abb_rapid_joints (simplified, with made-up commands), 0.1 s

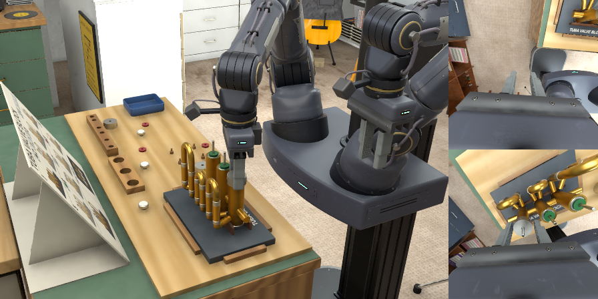R joints -57 56 -17 66 0 74 65, 422 171 1010, 0 0 -100, -33 -94 0, 46. L joints -27 -20 -31 106 -30 91 -3, 267 377 1125, -1 0 -100, 0 -100 0, 29. Torso joints 513. Base. Camera 856 996 1583, -39 -79 -48, -90 44 1
T_ROB_R: MoveAbsJ [-57.2,56.1,-16.8,66.1,-0.2,73.6,65.3], v10, fine, tool0;
T_ROB_R: g_MoveTo 45.5;
T_ROB_L: MoveAbsJ [-27.4,-20.5,-30.8,105.8,-30.4,91.3,-2.7], v10, fine, tool0;
T_ROB_L: g_MoveTo 29.1;
Set_torso [512.8];
Set_base [0.0,0.0,0.0];

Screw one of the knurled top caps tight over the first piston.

T_ROB_R: MoveAbsJ [-54.0,55.5,-10.4,66.0,-5.4,73.8,41.5], v300, fine, tool0;
